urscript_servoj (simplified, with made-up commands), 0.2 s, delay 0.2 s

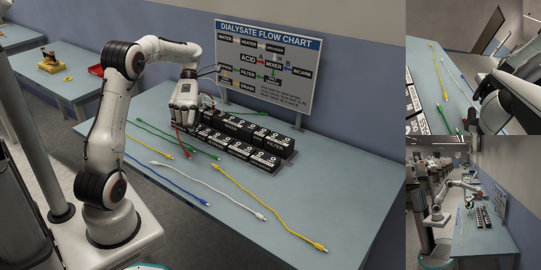R joints -31 28 86 -67 140 115, 475 159 129, -5 -15 -99, -71 -69 14, 8, tips 25 45 155, 25 89 157, 9 61 105, -14 57 94, -30 56 85. Torso joints 455. Base. Camera -60 -737 836, 44 69 -57, 82 -57 -5
servoj([-0.5395, 0.4838, 1.5079, -1.1778, 2.4455, 1.9989])
rq_move(239)
set_thumb([0.025, 0.045, 0.155])
set_index([0.025, 0.089, 0.157])
set_middle([0.009, 0.061, 0.105])
set_ring([-0.014, 0.057, 0.094])
set_little([-0.030, 0.056, 0.085])
set_torso([0.455])
set_base([0.000, 0.000, 0.0000])

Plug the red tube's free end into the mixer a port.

servoj([-0.5045, 0.4708, 1.6176, -0.6901, 2.1232, 2.5691])
set_index([0.024, 0.089, 0.156])
set_middle([0.009, 0.062, 0.106])
set_little([-0.029, 0.056, 0.084])
set_base([0.000, 0.000, 0.0001])
